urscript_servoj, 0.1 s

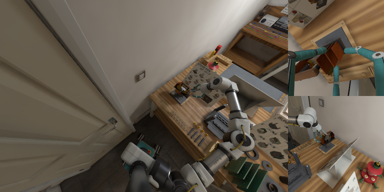R joints 106 29 -103 53 -63 76 10, 743 -106 182, 11 32 -94, -97 -16 -17, 50, tips 0 -32 200, 25 15 199, -28 17 200. Torso joints 288. Base. Camera 109 28 994, 39 26 -88, 54 -84 -1
servoj([1.8561, 0.5135, -1.8062, 0.9333, -1.0912, 1.3330, 0.1714])
rq_move(182)
set_thumb([0.000, -0.032, 0.200])
set_index([0.025, 0.015, 0.199])
set_middle([-0.028, 0.017, 0.200])
set_torso([0.288])
set_base([0.000, 0.000, 0.0000])

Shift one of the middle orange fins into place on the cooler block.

servoj([1.8550, 0.5089, -1.8059, 0.9299, -1.0914, 1.3322, 0.1729])
rq_move(185)
set_thumb([0.000, -0.031, 0.199])
set_index([0.025, 0.014, 0.199])
set_middle([-0.026, 0.016, 0.199])
